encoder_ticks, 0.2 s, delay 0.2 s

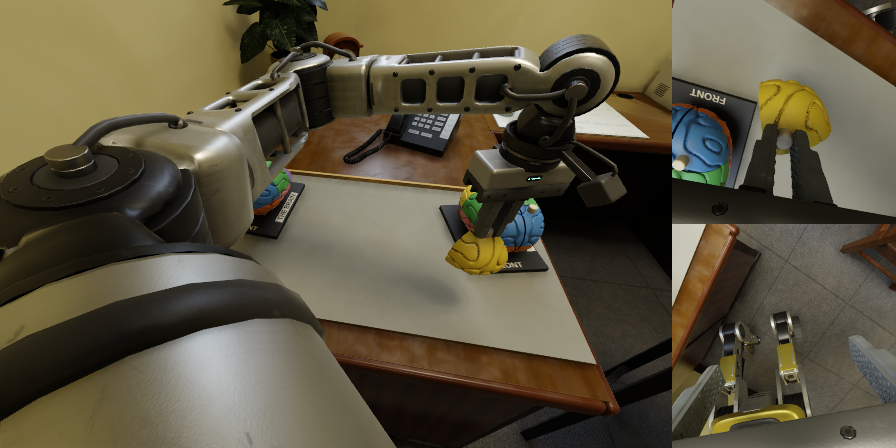R joints 136 48 -98 120 -50 98 -107, 300 -165 1103, 0 0 -100, 0 -100 0, 110. L joints 83 42 -76 103 -93 100 -59, 444 173 930, 1 0 -100, -88 48 -1, 14. Torso joints 356. Base. Head 54 45. Camera 88 66 1232, 41 58 -71, 81 -58 0
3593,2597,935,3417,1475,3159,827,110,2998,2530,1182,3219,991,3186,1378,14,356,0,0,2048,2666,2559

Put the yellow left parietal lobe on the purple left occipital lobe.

3593,2597,935,3417,1475,3160,827,110,3037,2727,1218,3282,1062,3233,1598,0,356,0,0,2048,2666,2559
